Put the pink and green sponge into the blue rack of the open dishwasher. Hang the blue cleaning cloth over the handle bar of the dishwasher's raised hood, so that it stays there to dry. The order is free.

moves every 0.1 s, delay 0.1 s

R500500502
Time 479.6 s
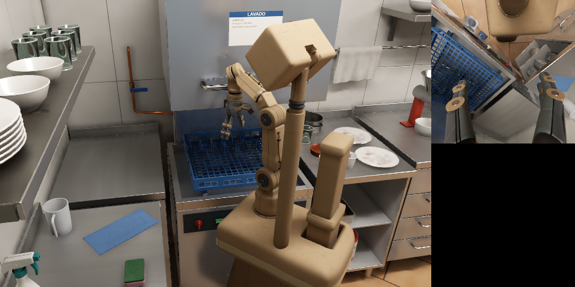C528 R518653566499600500443500418106t500437622i510562623m490562623e549624532

R496503497499503500500
R490507490498508499500
R484510482497514499500
R478514476496519499500
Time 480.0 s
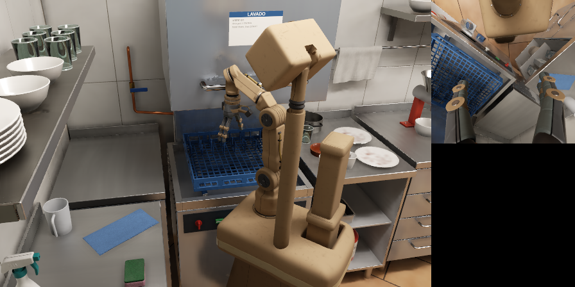C528 R514655561500600498433499426106t500437622i510562623m490562623e549624531

R474517472495522499500
R473518470494524499500
R473519469494524499500
R472520468494524499500
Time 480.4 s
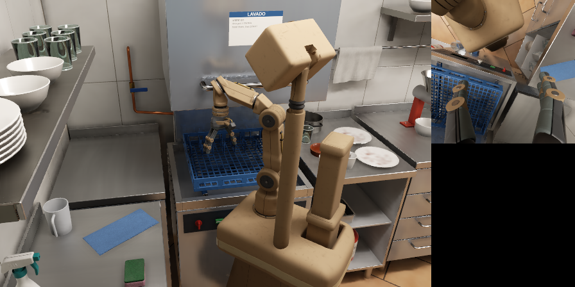C528 R502663547501600490411497454106t500437622i510562623m490562623e547624531

R472520468494524500500
R472521469494524501500
R473521469494525501500
R473522468494525501500
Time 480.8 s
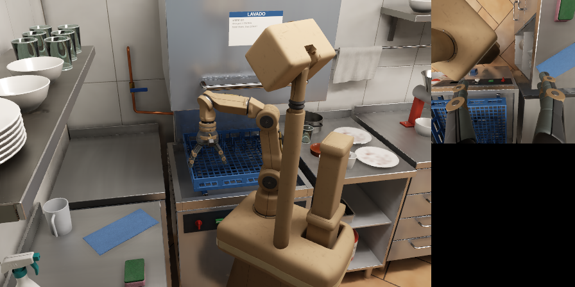C528 R490673532497598483401496490106t500437622i510562623m490562623e543624531

R472523468494524502500
R472523468494524503500
R473524468494525503500
R473524469494525503500
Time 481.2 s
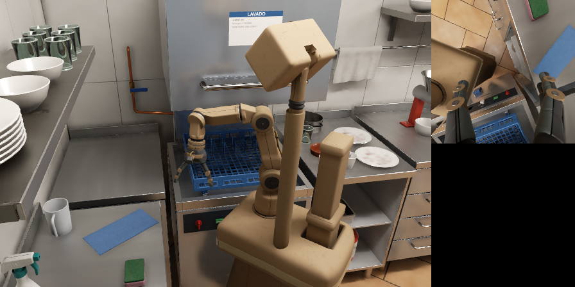C528 R478683517488597478404494527106t500437622i510562623m490562623e538625530

R472525469494524503500
R472526468494524503500
R473526468494524503500
R473526468494524504500
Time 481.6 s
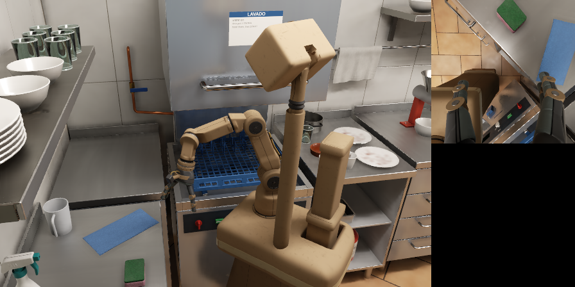C528 R465695502477595477420495560106t500437622i510562623m490562623e529628525

R473527468495524504500
R473528468495524504500
R473528468495524505500
R473528469496523505500
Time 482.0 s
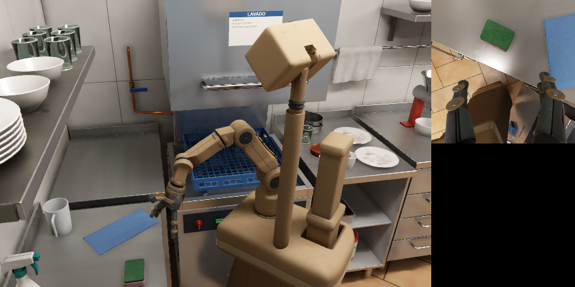C528 R453707487465592482448497585106t500437622i510562623m490562623e519635517

R475527471496522505500
R477524473496520505500
R482519479497516504500
R487514486498511503500
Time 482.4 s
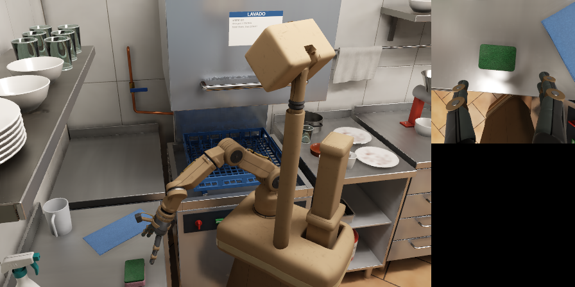C528 R444718475456589490476499597106t500437622i510562623m490562623e511646506

R492508493498506502500
hold
R499500501
R500500501500500500500
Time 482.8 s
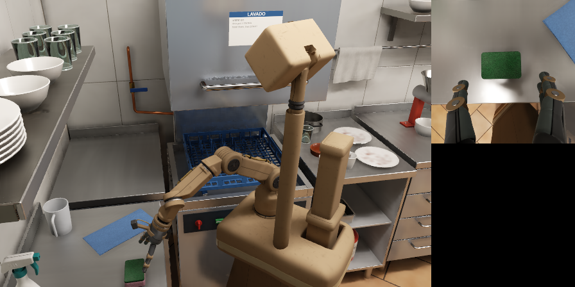C528 R441720473454588491481500598106t500437622i510562623m490562623e510649504

R500500501
hold
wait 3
R500499503
hold
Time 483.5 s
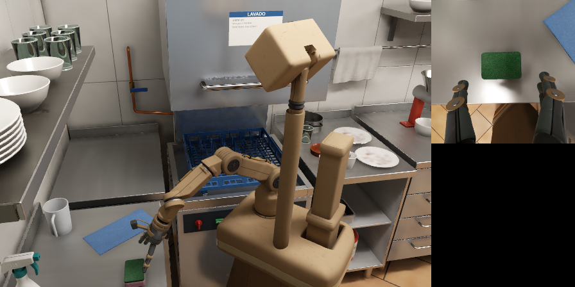C528 R441720473454588491481500598106t500437622i510562623m490562623e510649504

hold
R500501501
R497508500
R493515499
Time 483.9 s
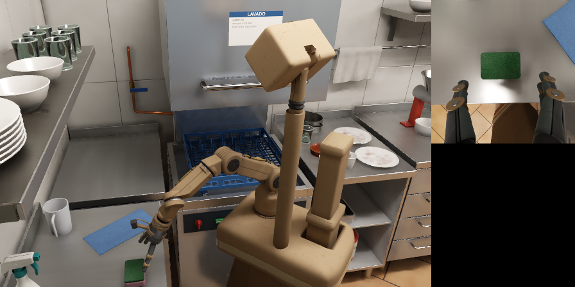C528 R441721473454588491481500598106t500437622i510562623m490562623e509651504

R490519498
R489522498
R489522498
R490521498
